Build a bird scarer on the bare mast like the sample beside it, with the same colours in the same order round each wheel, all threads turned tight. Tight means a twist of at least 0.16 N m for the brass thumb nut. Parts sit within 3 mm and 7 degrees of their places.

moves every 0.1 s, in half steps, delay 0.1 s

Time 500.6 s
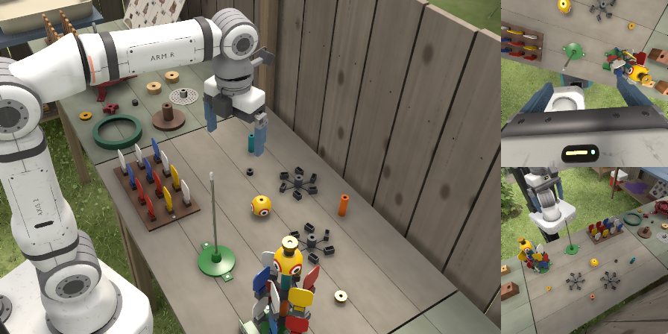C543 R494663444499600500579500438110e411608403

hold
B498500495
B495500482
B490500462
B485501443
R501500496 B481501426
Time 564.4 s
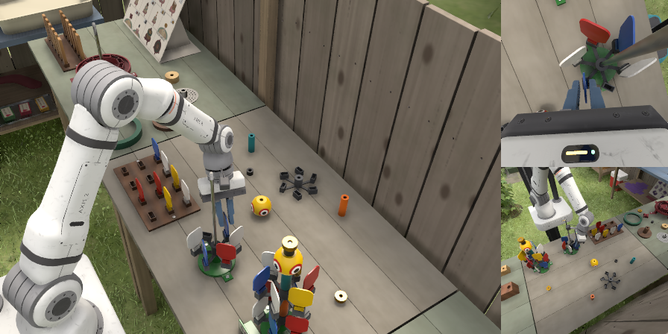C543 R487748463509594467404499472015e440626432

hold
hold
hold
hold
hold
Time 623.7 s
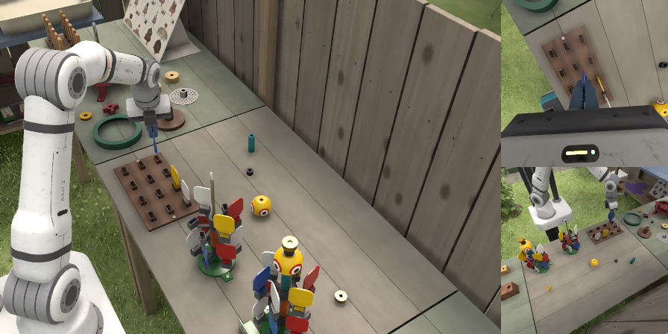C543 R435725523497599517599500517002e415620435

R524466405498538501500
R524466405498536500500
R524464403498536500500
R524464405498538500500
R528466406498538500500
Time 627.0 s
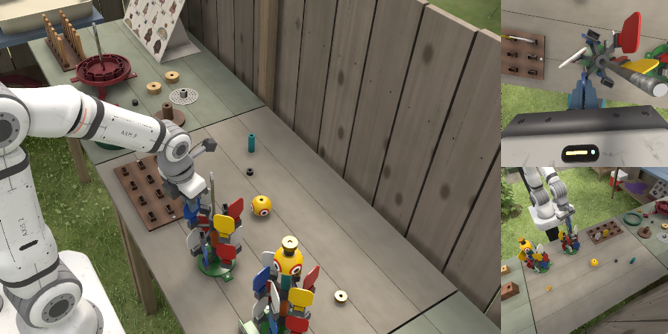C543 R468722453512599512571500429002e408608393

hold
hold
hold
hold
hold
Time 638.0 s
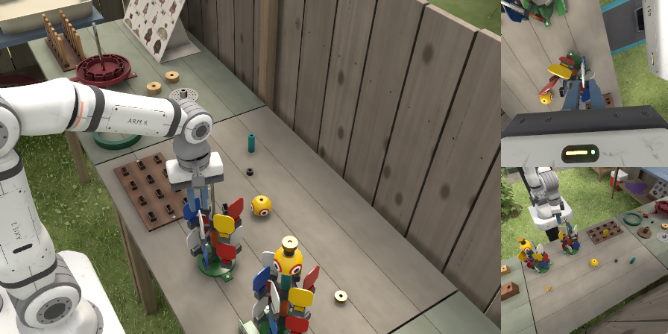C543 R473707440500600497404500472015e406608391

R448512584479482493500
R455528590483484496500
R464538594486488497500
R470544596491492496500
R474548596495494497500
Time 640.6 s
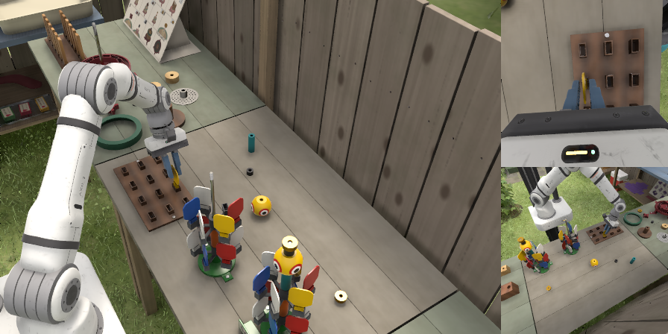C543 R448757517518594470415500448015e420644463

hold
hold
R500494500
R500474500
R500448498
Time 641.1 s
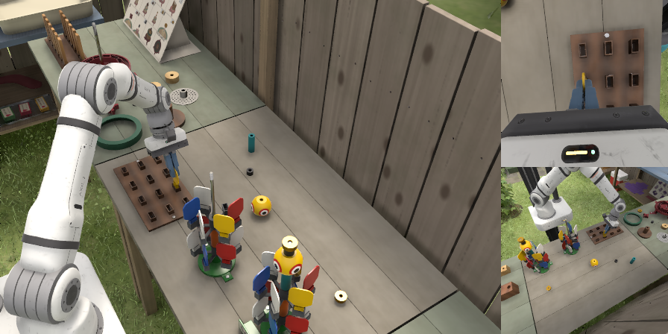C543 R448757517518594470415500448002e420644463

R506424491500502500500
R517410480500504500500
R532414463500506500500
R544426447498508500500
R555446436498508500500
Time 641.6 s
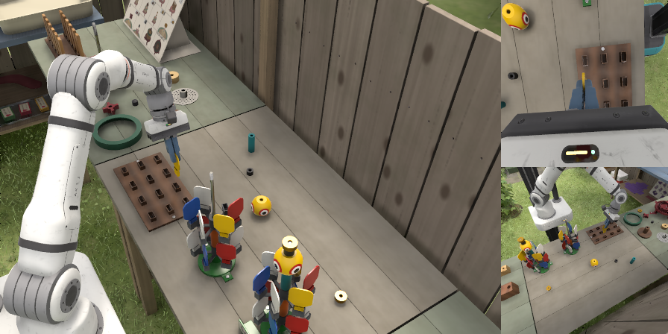C543 R450740514517594470414500450002e420634453

R561460429498510500500
R563466423500512500500
R561466422500512500500
R558462424500510500500
R556456425498510500500
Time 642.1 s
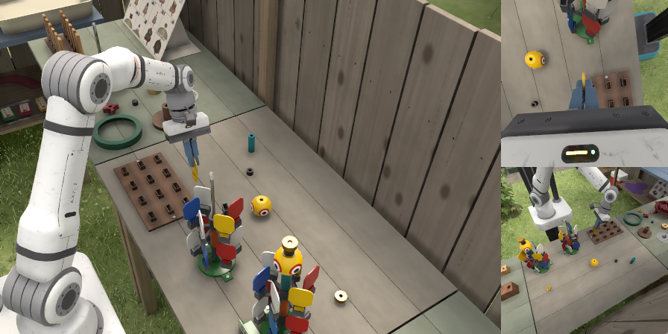C543 R467726494514594469409500459002e425624439

R552450424498512500500
R548448423500512500500
R546446425500512500500
R543448428498510500500
R536470437498508500500
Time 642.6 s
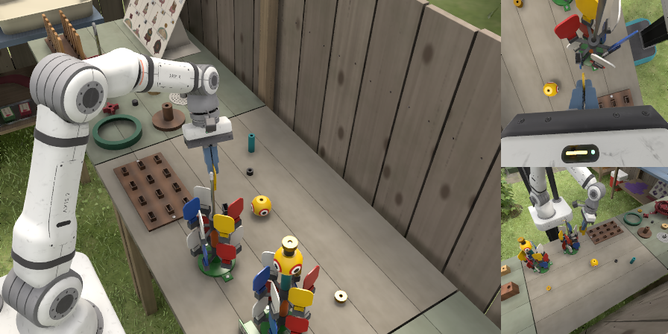C543 R481714474510594468405499469002e427617424

R529498450498508500500
R518528469
R507542487
R502532499
hold
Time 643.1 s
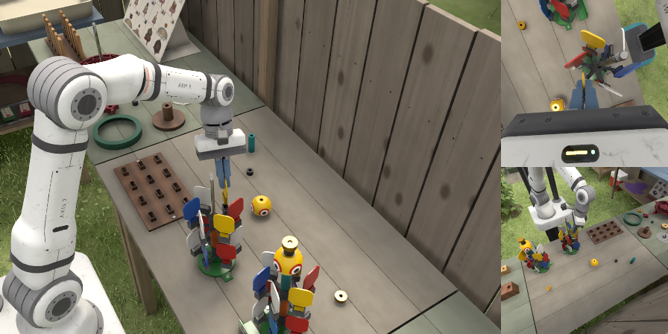C543 R487715462508594466404499474002e429616419

hold
hold
R498504500502502500500
R498510500
R500516500
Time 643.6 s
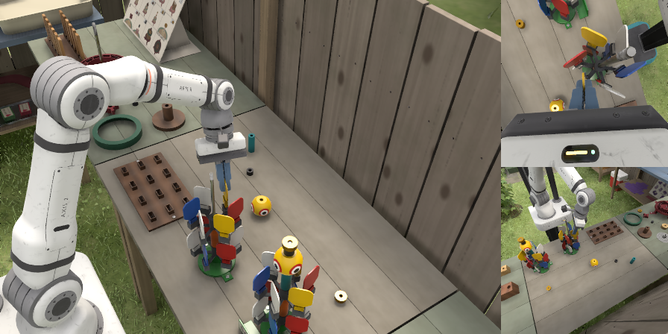C543 R487717462508594466403499474002e429616420

R500518502
R500520500
R500518500500500498500
R500512500
hold
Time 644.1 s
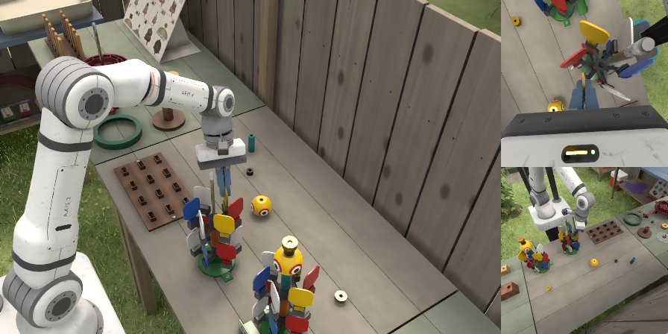C543 R487721462508594467403500475002e431617421

hold
hold
hold
hold
hold
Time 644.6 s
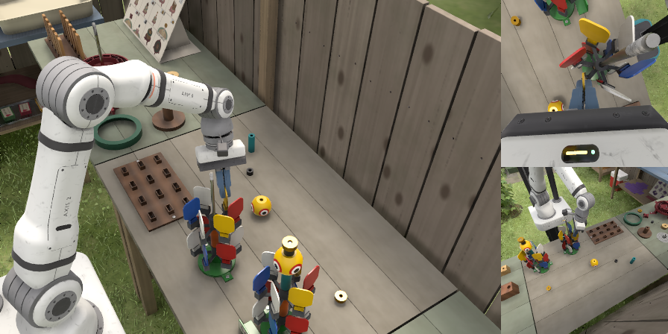C543 R487722463509594467403500475002e431617421

hold
hold
hold
hold
hold
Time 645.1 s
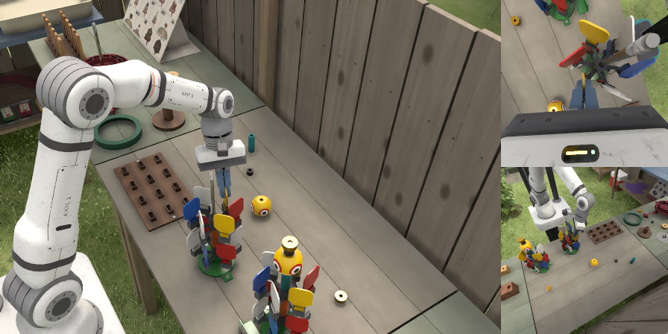C543 R487722463509594467403500475002e431617421

hold
hold
hold
hold
hold
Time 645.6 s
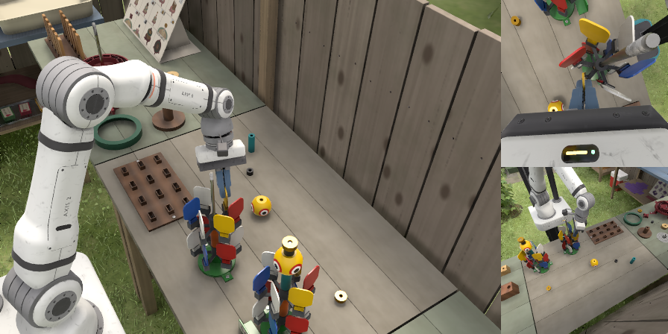C543 R487722463509594467403500475002e431617421

hold
hold
hold
hold
hold
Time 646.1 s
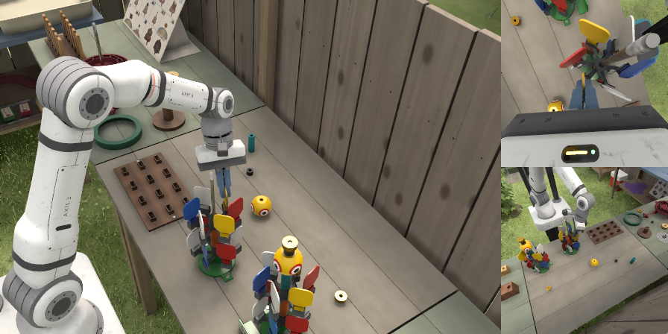C543 R487722463509594467403500475002e431617421

R500498500500500500513
hold
hold
hold
hold
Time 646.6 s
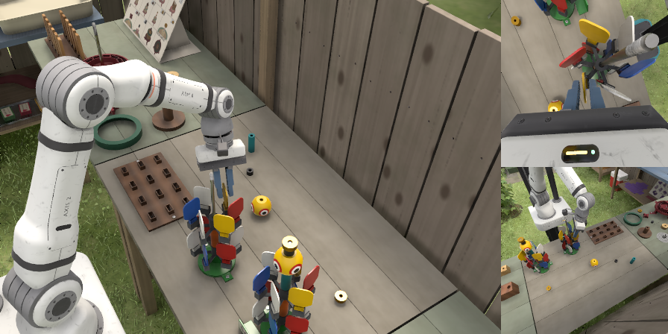C543 R487722463509594467403500475015e431617421

hold
hold
hold
hold
hold
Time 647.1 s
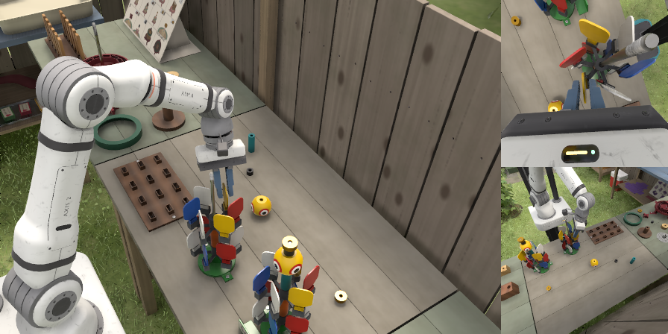C543 R487722463509594467403500475015e431617421

R498496500
R496476507
R495452519
R493430537500496500500
R493424554498490500503
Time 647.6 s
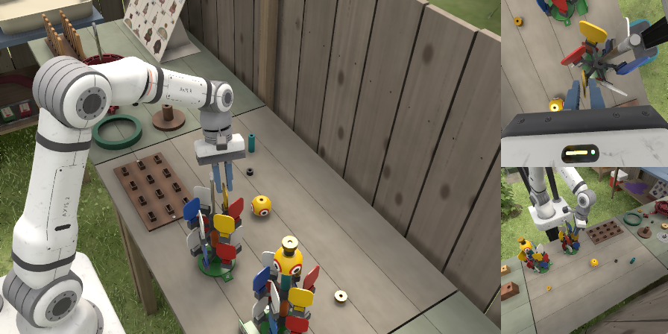C543 R487717464509594467403500475015e429617421

R498452572497480497500
R503492585495472497504
R508526593493466494500
R508542591493464494500
R509546587493464494500
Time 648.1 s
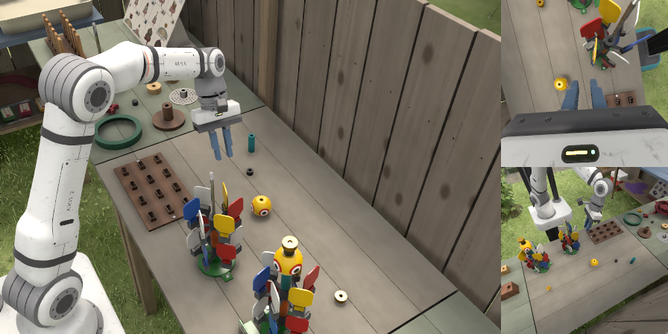C543 R487709484518592466410501456019e429621430

R509548587493464494504
R511550587495464495500
R509548587495464495500
R509546587496462493500
R509546589494462492504
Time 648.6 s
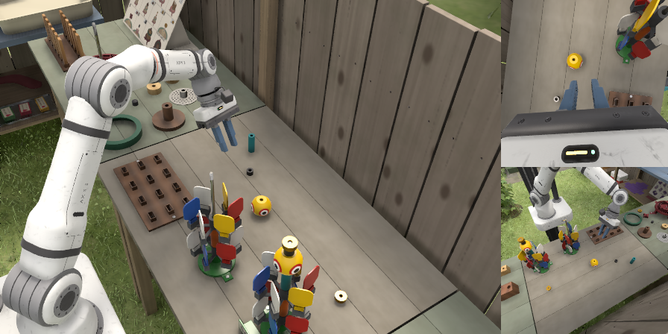C543 R489720505532589468427501431023e432633448

R509546589493464494500
R509546587495464495500
R507540580498464493500
R504534573498462491504
R503528569498462491500
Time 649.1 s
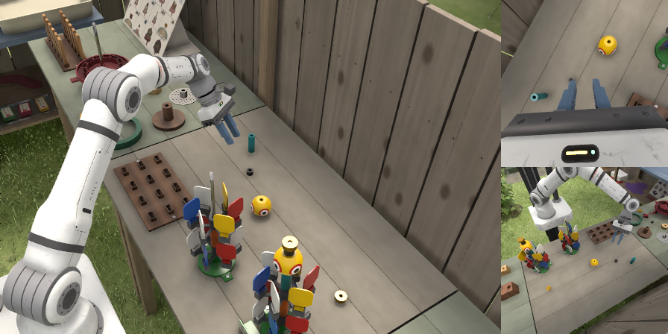C543 R491734530547585478457500410027e432648463

R502526565498464491507
R499522562498464491500
R497520559500464492500
R499518560500462492500
R502524558500462492500
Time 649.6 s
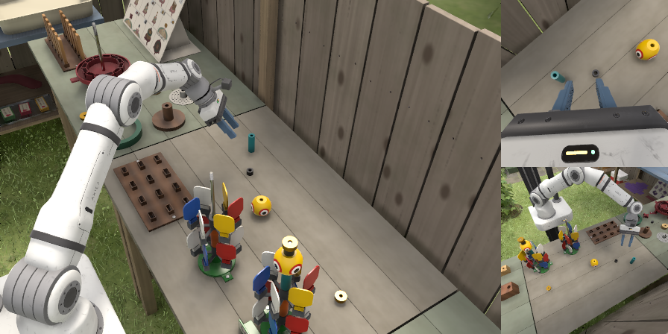C543 R491740546558581492487500401038e430656470

R512534559500464492500
R523546555500468492500
R533550541501478494500
R533546525500490498500
R520526509500496500500
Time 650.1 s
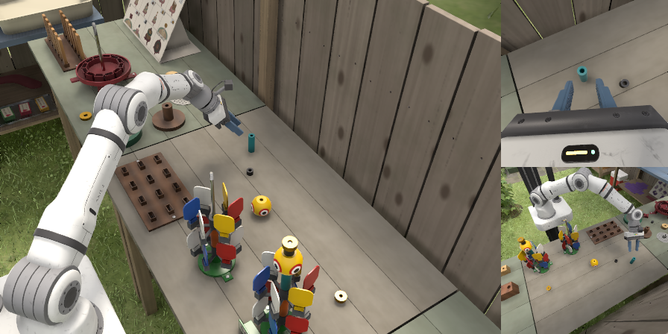C543 R496751562563577512520499402038e431666475

R508508502
hold
hold
R508512500
R518524501502500499500
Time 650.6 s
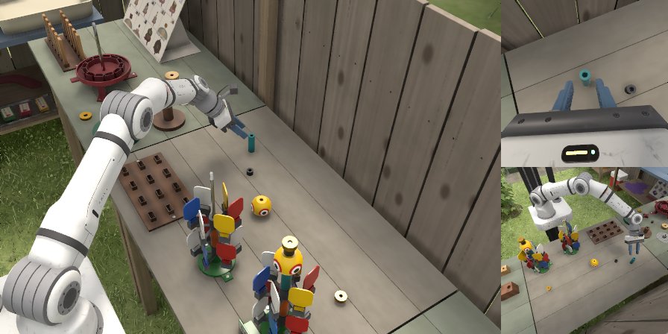C543 R498754564562577513521499402038e433670476

R524530502
R526528504
R524528504
R522526503
R512516501
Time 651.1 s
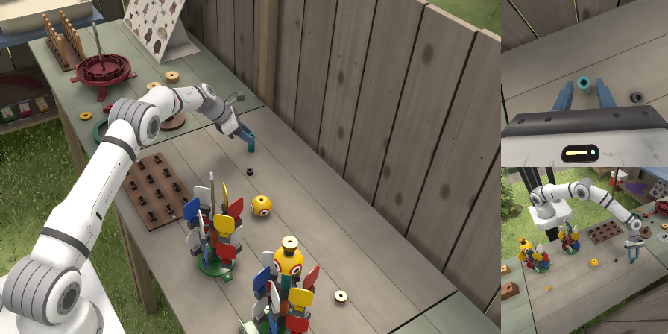C543 R504761564563577514521500402038e437677477

hold
hold
hold
hold
R500500500500500500462
hold
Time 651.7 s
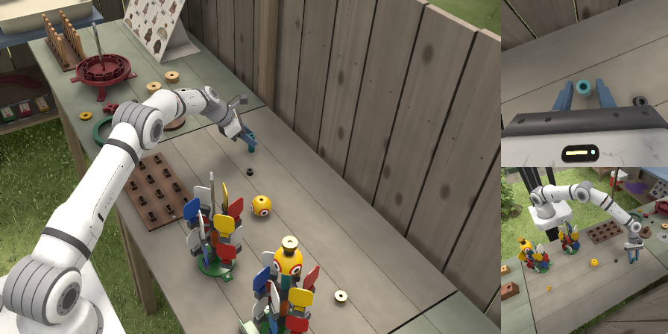C543 R506763564563577514521500402038e438679478

hold
hold
hold
hold
R500484500
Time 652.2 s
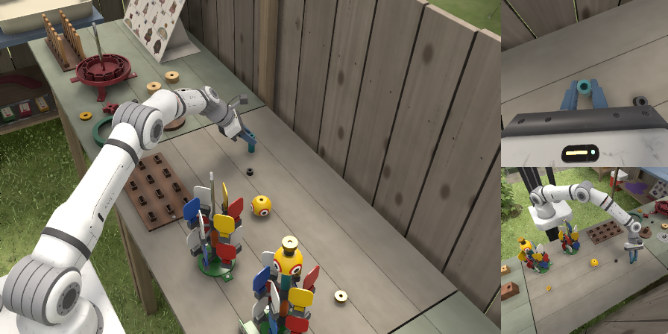C543 R506763564563577514521500402021e438679478

R499458498
R497430487500504500500
R494410467500510500500
R489408446500516500500
R486420424500520500500
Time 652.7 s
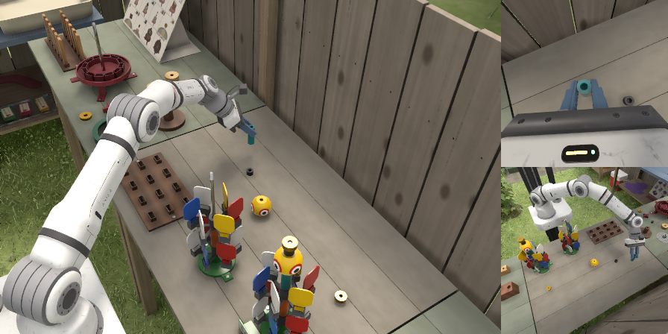C543 R505751562563576512518500402021e436669475

R483432411498524500500
R483436405498526501500
R481438404500528502500
R481438402500528500500
R481440402498528500500
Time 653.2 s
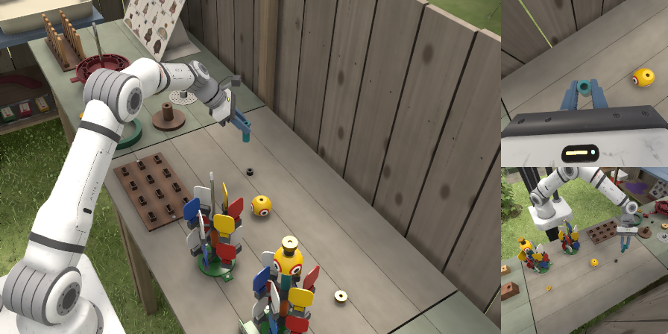C543 R501732539564577499497500400021e432646462

R479438404498526500500
R479438404498526500500
R481438404500526502500
R480438406500526502500
R480436406498526500500
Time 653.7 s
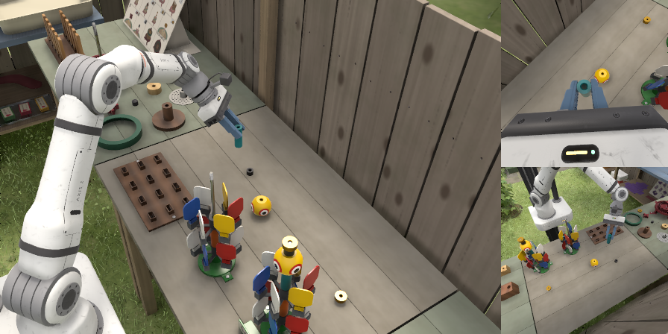C543 R496715514562576483474500403021e427629446

R481436404498526500500
R480436406500526500500
R480436406500526500500
R478434406498526500500
R480434408498526501500
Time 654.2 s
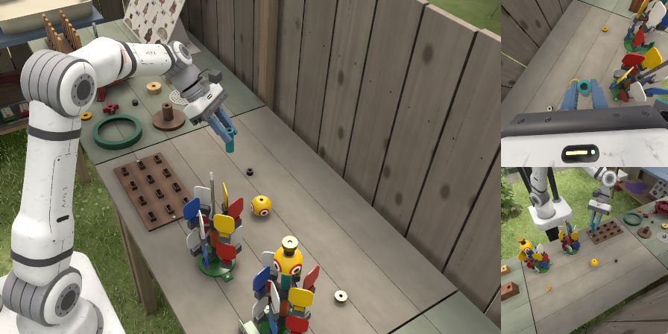C543 R490698489557576470453500412021e421618428

R480434408500524502500
R480436408500524500500
R478434408498524500500
R481440413498524500500
R483454421500522500500
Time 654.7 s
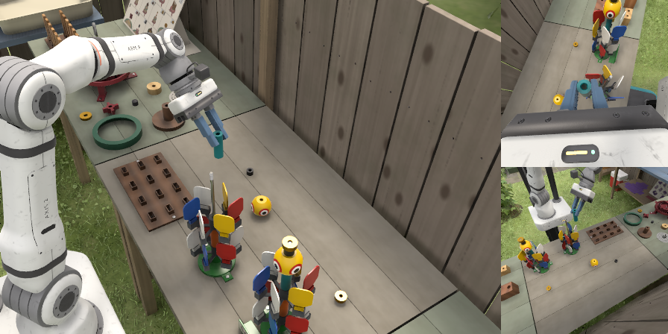C543 R485681464549576458435500424021e414611410

R486482441500516500500
R492518465498510501500
R498532485
R500518498500502500500
R498502500
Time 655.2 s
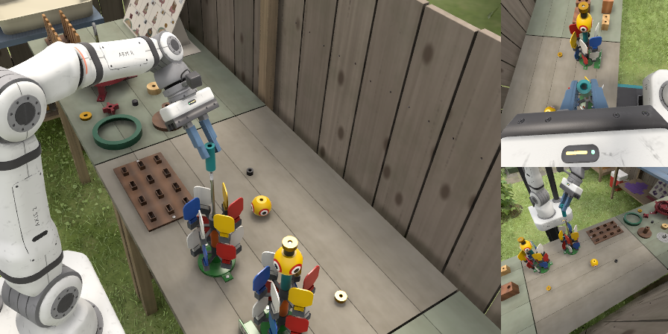C543 R482679451543576451426499433021e411609402

R498498500
hold
hold
R502506500
R502512500
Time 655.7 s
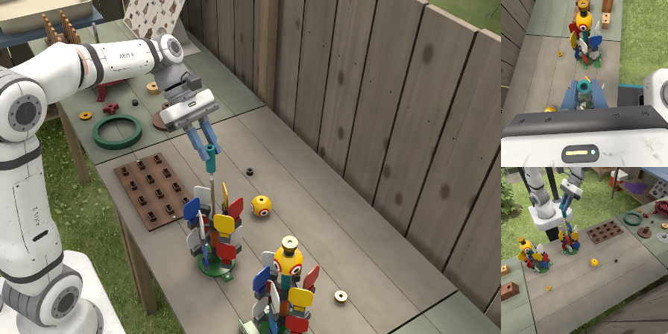C543 R482679451543576452426499433021e411609402

R502518500
R500524500
R500538500
R500554500
R500574500
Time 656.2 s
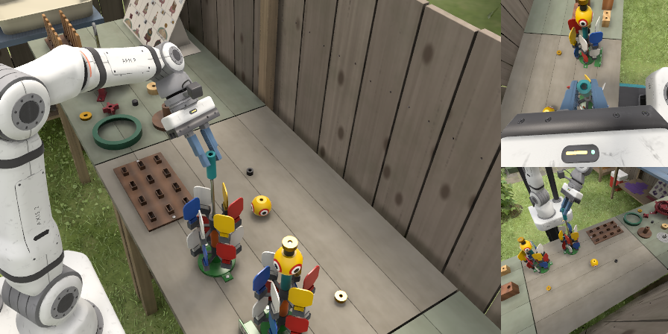C543 R482685451543576452426500433021e412609404

R500588500
R500596500
R500594500
R498580500
R498560500
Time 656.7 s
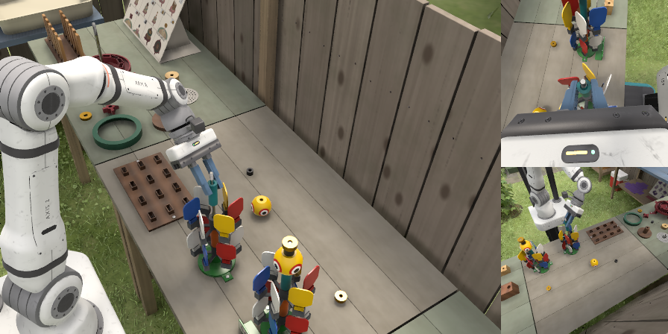C543 R482708451543576451426499433021e417612412

R498540500
R500522500
R500510500
hold
hold
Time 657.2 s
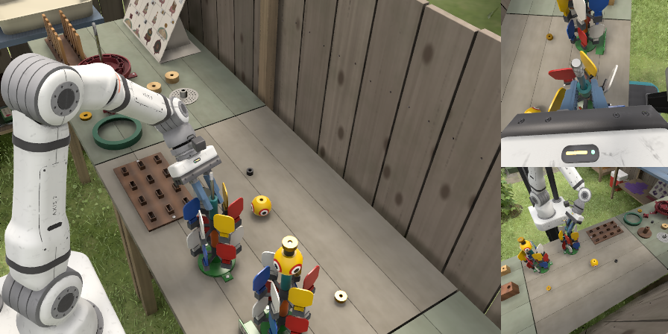C543 R482718451543576452426499433021e420613417

R500500500500500500513
hold
hold
hold
hold
hold
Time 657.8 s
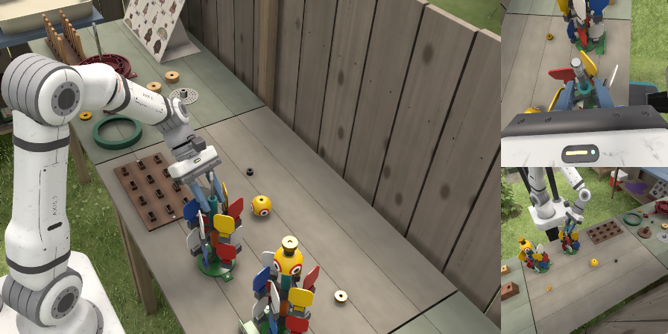C543 R482718451543576452426499433034e420614417

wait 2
R488478514
R474454529
R465440547
R468444562500500500510
R489478578500498502500
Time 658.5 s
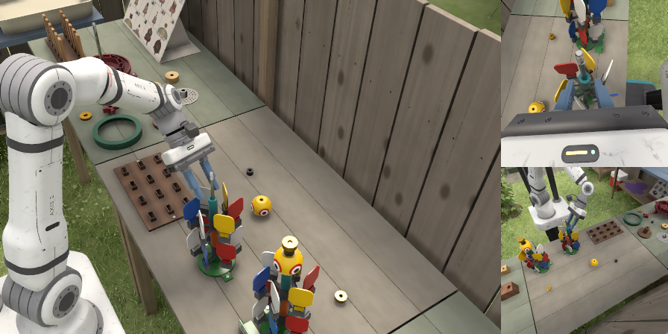C543 R477710456543576452426500433034e417613416

R512522585500498502518
R530554584500498500500
R538568580500496500516
R541572576
R543574575502496500506
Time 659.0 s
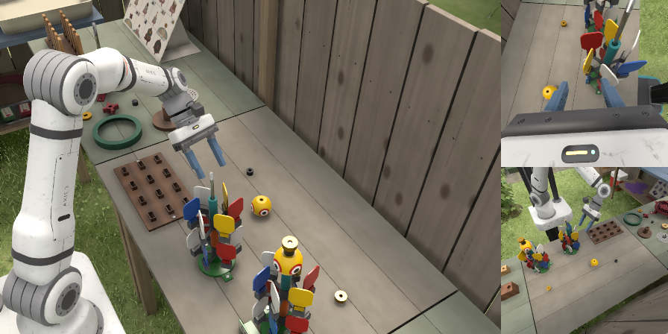C543 R479714476544576452427499432056e423621434

R545576575502496499500
R545576573500496498506
R546576571
R549578566502496500504
R552584548502496500500
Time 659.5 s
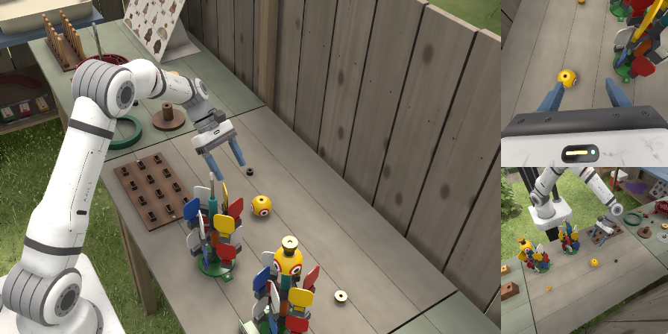C543 R492736497545576453429499430071e433639455

R553586526
R547576502
R536556486
R520530486
hold
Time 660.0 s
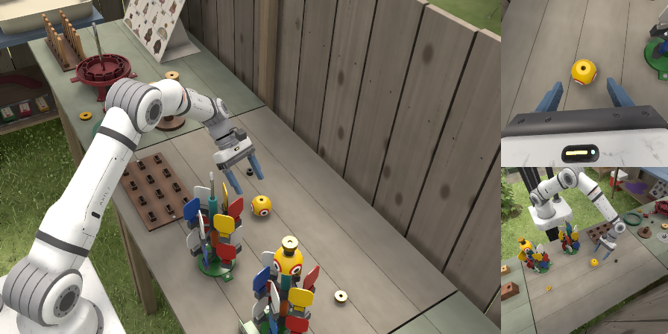C543 R503755503545576454430499429076e442655464

hold
hold
R509514490500498500500
R517530480
R523538475
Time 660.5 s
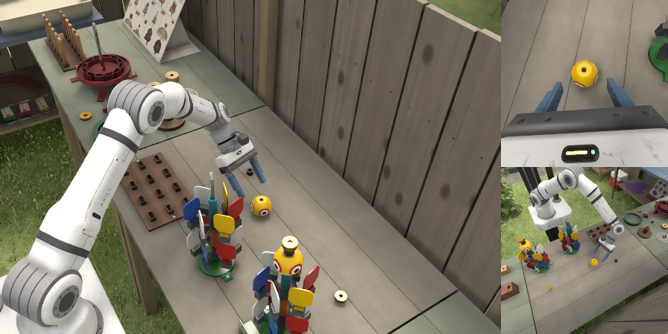C543 R505757502546577455430499429076e443656464

R524538477
R522536477500500498500
R519534480
R511520488
hold
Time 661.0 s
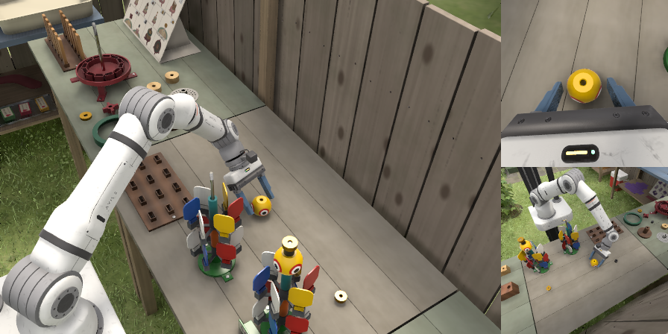C543 R511768496546576455430499428076e448660464

hold
hold
R500500500500500500460
R500500500500500500460
R500500500500500500460
R500498500500500500460
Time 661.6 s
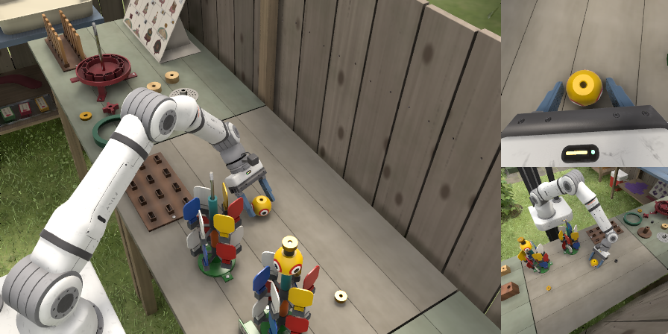C543 R512769495546576455431500428068e449660464

R500498500500500500460
R500500498500500500490
R500496498500500500490
R498472500500500500490
R498444500
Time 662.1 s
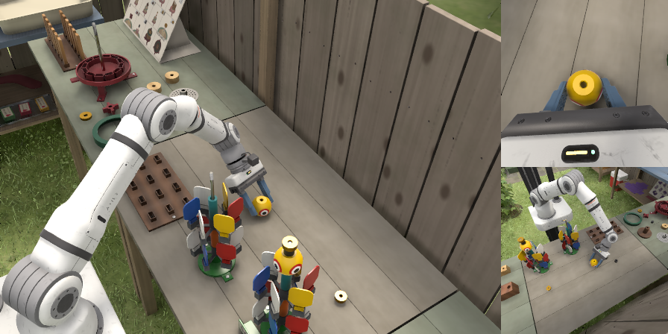C543 R512769495546576455431500428057e449660464

R495416495
R493400488500498500500
R490392483
R485394476500496500500
R481398468
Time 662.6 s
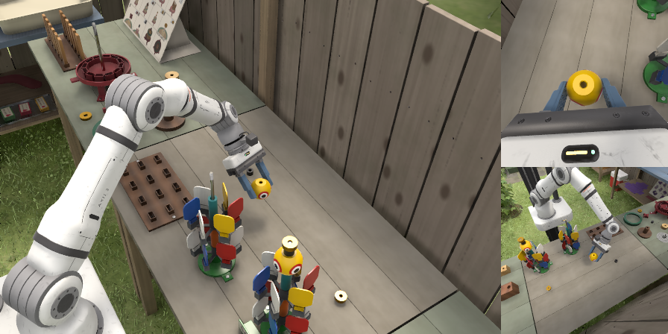C543 R511750494547576456431500427057e444646456

R476400463498494500500
R473402458498494500500
R472404456500494502500
R472406454500494502500
R470406453500492500500
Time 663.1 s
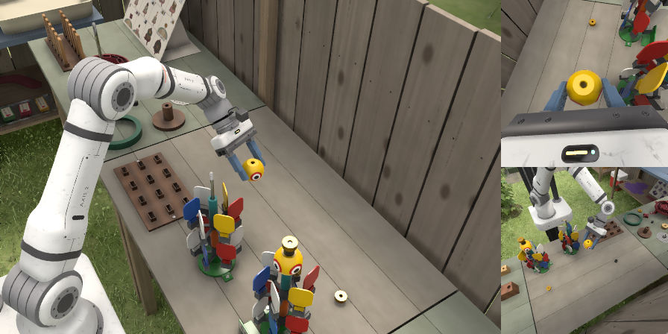C543 R504721483549577458436500423057e434627439

R467408450498492500500
R466410448498492500500
R462416445500492500500
R459422442500490500500
R454428437500490500500
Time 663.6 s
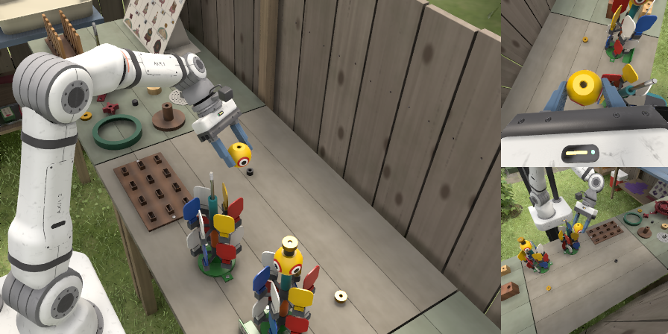C543 R497699471552576462441500419057e421614419

R453434434498488500500
R456448437498490500500
R460466445500492502500
R474500465500494502500
R488528483
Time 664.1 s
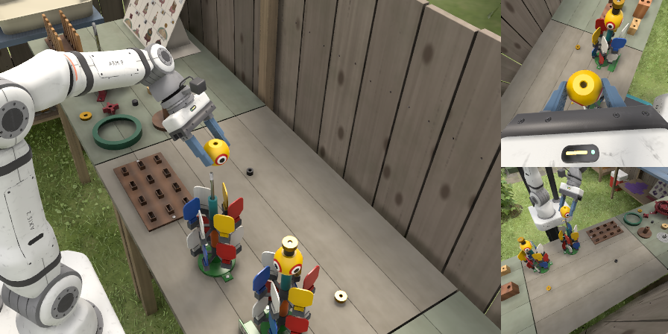C543 R485682455556576467450500414057e407608395

R497526495
R500510500
R498500500
hold
hold
